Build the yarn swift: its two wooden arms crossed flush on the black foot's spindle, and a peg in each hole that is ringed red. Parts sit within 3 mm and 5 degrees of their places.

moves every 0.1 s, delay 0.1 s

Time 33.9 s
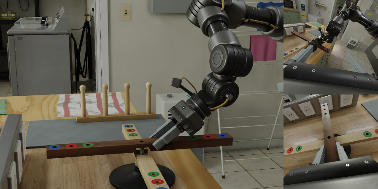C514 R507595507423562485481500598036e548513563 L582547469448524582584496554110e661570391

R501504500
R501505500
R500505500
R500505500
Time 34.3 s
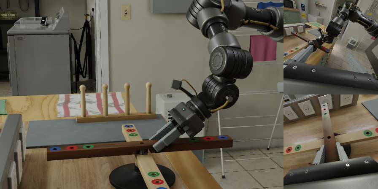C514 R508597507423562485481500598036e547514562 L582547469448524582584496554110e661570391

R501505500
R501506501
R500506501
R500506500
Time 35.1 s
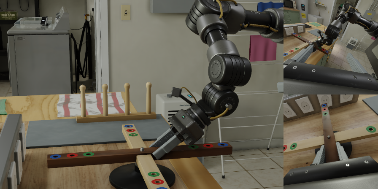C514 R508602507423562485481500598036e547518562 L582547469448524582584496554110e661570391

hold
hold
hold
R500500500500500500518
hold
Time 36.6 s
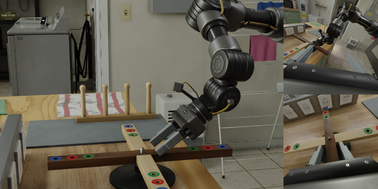C514 R509596508423562485481500598054e547515562 L582547469448524582584496554110e661570391

R506467529e505460516
R503477541500501501500e503465523
R500488553500501501500e500471530
R498492560500502501500e497477537
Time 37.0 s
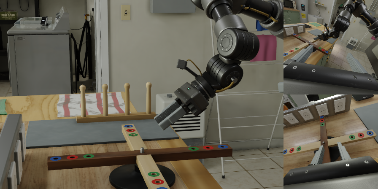C514 R511584520422561486482500598044e549500568 L582547469448524582584496554110e661570391

R498495563e494485545
R499495563500502500500
R499495563500502500500
R498495563500502501500
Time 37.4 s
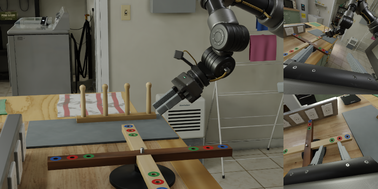C514 R511582544421560487484500599044e547493585 L582547469449524582584496554110e661570391

R498496563
R498496563500502501500
R499495564
R499495563500502501500
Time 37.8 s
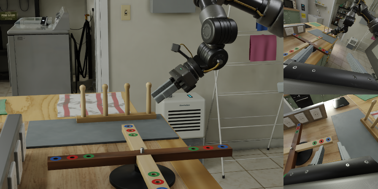C514 R510580569420559489486500599044e546493611 L582547469448524582584496554110e661570391

R499495563e527531602
R499495563500501501500e539547607
R498495564500502501500e553553603
R498495564e564551590
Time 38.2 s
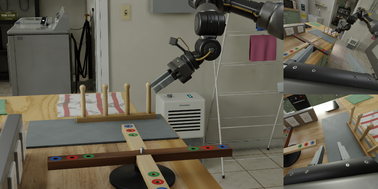C514 R509578594419558490488500599044e556504650 L582547469448524582584496554110e661570391

R499494563500501502500
R499494562500501502500
R499496560
R499498555500501501500
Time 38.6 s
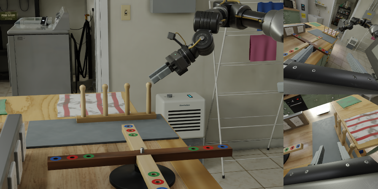C514 R509576618418557492490500600044e583524681 L582547469449524582584496554110e661570391

R499502543500501501500
R499505530
R499505515
R500504505
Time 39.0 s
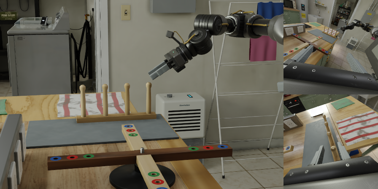C514 R508577634418556493491500600044e602536690 L582547469448524582584496554110e661570391

hold
hold
hold
R498511499500500500490
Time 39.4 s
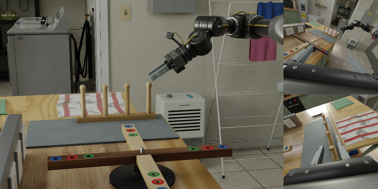C514 R508578635418556493491500600044e603537691 L582547469448524582584496554110e661570391

R495523499
R493535499
R492540499
R492543500
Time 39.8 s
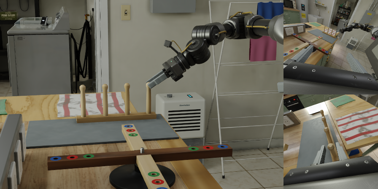C514 R506588634418557493491500600034e602537690 L582547469448524582584496554110e661570391

R493540500
R495532500
R497523499
R498512500
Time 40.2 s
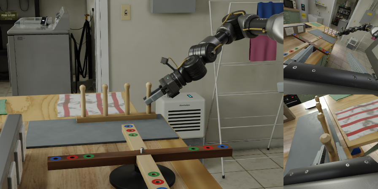C514 R503602634418557493492500600034e597536688 L582547469448524582584496554110e661570391

hold
hold
R501500500500501500466
hold
hold
